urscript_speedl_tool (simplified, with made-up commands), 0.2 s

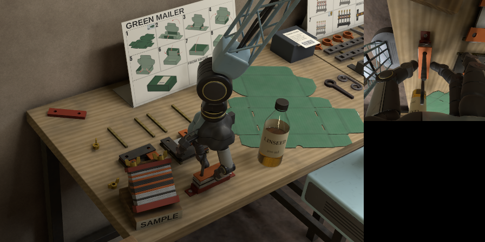R 156 973 1110, 9 99 6, -60 1 80, 28, tips 0 -27 175, 30 97 176, 0 24 177, -30 99 175. Base. Camera 1030, 5 60 80, 100 -8 0

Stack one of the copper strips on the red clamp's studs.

speedl(in_tool([0.000, 0.000, -0.004, 0.00, 0.00, 0.00]), a=5)
rq_move(204)
set_thumb([0.000, -0.010, 0.000])
set_index([0.000, 0.000, 0.000])
set_middle([0.000, 0.010, 0.000])
set_ring([0.000, 0.000, 0.000])
set_base([0.000, 0.000, 0.00])
